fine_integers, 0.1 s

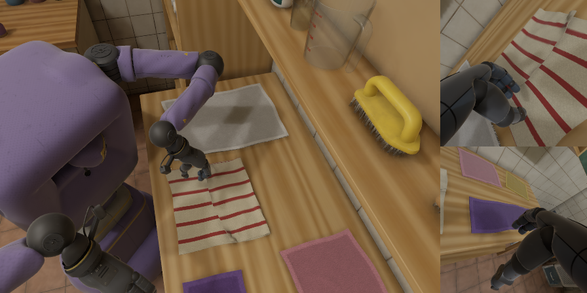R 527 -167 175, 0 0 -100, 100 0 0, 83, tips 17 -11 104, 26 92 107, 7 92 107. L 447 172 54, -15 -11 -98, -78 -60 18, 28, tips 17 -19 105, 26 -62 106, 7 -62 106. Camera 760 -191 821, -31 52 -80, 86 51 0
52656,-16721,17453,-22208,-22212,50,8260,1668,-1083,10422,2632,9175,10657,718,9175,10657,44730,17237,5429,26723,-13114,-1302,2780,1662,-1862,10532,2632,-6201,10623,718,-6201,10623

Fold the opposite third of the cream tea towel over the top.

52645,-16719,17503,-22209,-22219,25,8260,1666,-1081,10422,2632,9174,10657,718,9174,10657,47122,12934,5803,27315,-13034,-983,2786,1679,-1838,10529,2632,-6218,10619,718,-6218,10619
